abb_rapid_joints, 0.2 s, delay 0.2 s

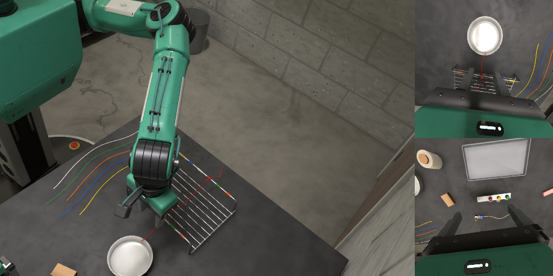R joints 100 70 -85 100 -84 103 -149, 548 -451 143, 0 0 -100, 0 -100 0, 110. L joints 113 -5 -114 61 122 -79 -38, 650 -111 123, 1 0 -100, -99 12 -1, 46. Torso joints 481. Camera 919 -442 908, -29 59 -76, 81 57 13
T_ROB_R: MoveAbsJ [99.9,69.6,-85.4,100.0,-84.1,103.0,-148.8], vmax, fine, tool0;
T_ROB_R: g_MoveTo 110.0;
T_ROB_L: MoveAbsJ [112.8,-5.0,-113.8,61.5,122.1,-79.4,-38.3], vmax, fine, tool0;
T_ROB_L: g_MoveTo 46.4;
Set_torso [480.5];

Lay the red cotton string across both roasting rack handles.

T_ROB_R: MoveAbsJ [99.9,69.6,-85.4,100.0,-84.2,102.9,-148.8], vmax, fine, tool0;
T_ROB_L: MoveAbsJ [118.1,6.0,-113.1,68.0,123.4,-83.6,-42.9], vmax, fine, tool0;
T_ROB_L: g_MoveTo 62.0;
